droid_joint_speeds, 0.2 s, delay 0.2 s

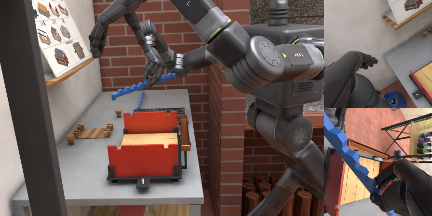R joints 51 52 -22 113 102 -100 -82, 400 -233 1081, 48 12 -87, -54 82 -18, 7, tips 15 32 124, 24 54 126, 5 53 126, -10 43 56, -22 42 51. L joints 94 25 -39 69 71 -103 16, 562 156 1268, -11 -16 -98, -90 43 3, 96, tips 15 12 123, 21 -106 124, 4 -106 125, -13 -107 122, -28 -104 102. Torso joints 325. Base. Camera 693 914 1364, -27 -91 -31, -95 30 -5

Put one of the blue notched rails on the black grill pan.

[0.00, -0.56, -0.52, -0.12, -0.15, -0.05, -0.58, 1.00, 0.000, 0.000, 0.000, 0.000, 0.000, 0.000, 0.000, 0.000, 0.000, 0.000, 0.000, 0.000, 0.000, 0.000, 0.000, 0.00, 0.00, 0.00, 0.00, 0.00, 0.00, 0.00, 0.00, 0.000, 0.000, 0.000, 0.000, 0.000, 0.000, 0.000, 0.000, 0.000, 0.000, 0.000, 0.000, 0.000, 0.000, 0.000, -0.001, 0.000, 0.000, 0.00]
